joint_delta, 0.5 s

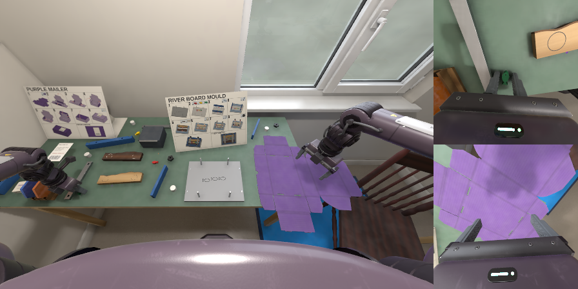R joints 100 72 -116 98 -74 1 -6, 440 -406 133, 0 0 -100, -85 -53 0, 110. L joints 78 73 -120 55 -52 19 -116, 376 647 14, 0 0 -100, -27 -96 0, 27. Torso joints 746. Base. Head 0 52. Camera 130 1 689, 61 0 -79, 0 -100 0

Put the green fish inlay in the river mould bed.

R500500500500500500500500 L499498499496500503499485 B500500500
